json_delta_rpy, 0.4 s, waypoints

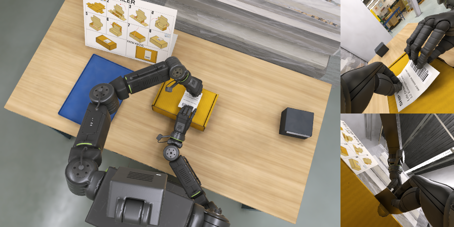R 485 6 910, 90 -7 -43, 44 10 89, 0, tips 13 34 104, 17 43 105, 4 42 105, -9 50 101, -28 56 95. L 560 4 895, 0 0 -100, -1 100 0, 0, tips 11 -40 103, 15 -44 105, 4 -40 105, -11 -42 102, -23 -43 92. Base. Camera 95 -60 2165, 26 9 -96, 37 -93 1

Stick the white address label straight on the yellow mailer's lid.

{"right": {"position": {"x": 0.0, "y": 0.2, "z": -0.1}, "rotation": {"roll": 0.0, "pitch": 0.1, "yaw": 0.0}, "grip": 0.02, "thumb": {"thumb_x": 0.2, "thumb_y": -3.4, "thumb_z": 0.4}, "index": {"index_x": 0.1, "index_y": 3.6, "index_z": 0.3}, "middle": {"middle_x": 0.0, "middle_y": 3.2, "middle_z": 0.3}, "ring": {"ring_x": 0.0, "ring_y": 2.8, "ring_z": 0.0}, "little": {"little_x": 2.2, "little_y": 4.0, "little_z": 0.0}}, "left": {"position": {"x": 1.4, "y": 1.1, "z": -5.8}, "rotation": {"roll": 0.2, "pitch": 0.0, "yaw": 0.0}, "thumb": {"thumb_x": 4.4, "thumb_y": -22.8, "thumb_z": -12.1}, "index": {"index_x": 1.2, "index_y": 13.4, "index_z": -5.7}, "middle": {"middle_x": 0.5, "middle_y": 5.4, "middle_z": -2.8}, "ring": {"ring_x": 0.0, "ring_y": 0.1, "ring_z": 0.0}, "little": {"little_x": 0.0, "little_y": -0.8, "little_z": 0.0}}, "base": {"forward": -0.1, "left": -0.2, "turn_left": 0.0}}
